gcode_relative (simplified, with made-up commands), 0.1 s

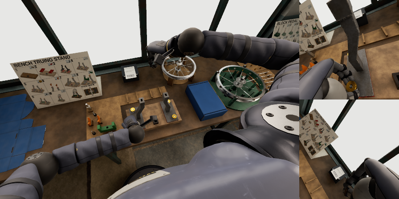R 499 -240 378, 20 6 -98, 94 26 21, 0, tips 14 38 123, 19 49 125, 6 44 68, -10 41 60, -22 40 55. L 402 -93 63, 2 -17 -99, -99 -15 1, 21, tips 21 -27 125, 23 -64 125, 6 -63 125, -10 -41 57, -22 -41 52. Base. Head -27 57. Camera 113 -32 773, 49 -25 -84, -45 -89 0

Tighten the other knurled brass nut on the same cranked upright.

T1 G91 G1 X0.0 Y0.0 Z0.0 A0.0 B0.0 C0.0 S0.3
T2 G91 G1 X0.0 Y0.0 Z0.0 A0.0 B0.0 C0.0 S26.1
T2 M100 (thumb) 0.2 1.6 -0.3
T2 M100 (index) 0.0 -1.6 0.0
T2 M100 (middle) 0.0 -1.7 0.1
